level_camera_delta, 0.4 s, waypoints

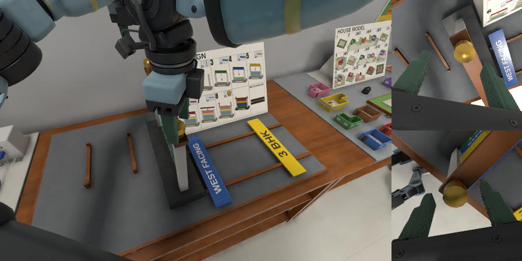R -34 242 249, 0 100 0, 24 0 97, 60. L -154 212 521, 0 100 0, 95 0 -31, 67. Base. Head 15 46. Camera 558, 0 72 69, 100 0 0

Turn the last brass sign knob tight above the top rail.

R549472495500500500510 L442481474500500500513 B500500500
